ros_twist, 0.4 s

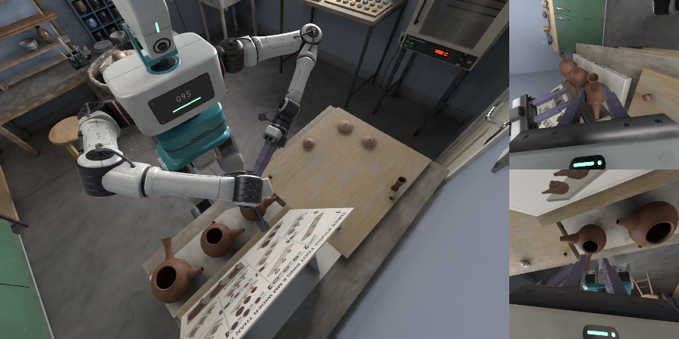R 447 -6 173, -39 13 -91, -33 -94 0, 40. L 372 90 129, 28 -83 -48, -24 43 -87, 47. Base. Camera 758 -133 836, -48 27 -84, 60 80 -9

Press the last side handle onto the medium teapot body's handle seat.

right_twist: {linear: {x: 0.024, y: -0.203, z: 0.043}, angular: {x: 0.01, y: 0.01, z: 0.02}}
right_gripper: {position: 0.045}
left_twist: {linear: {x: 0.140, y: 0.199, z: 0.026}, angular: {x: 0.61, y: -0.15, z: 0.22}}
left_gripper: {position: 0.047}
cmd_vel: {linear: {x: 0.000, y: 0.000}, angular: {z: 0.000}}
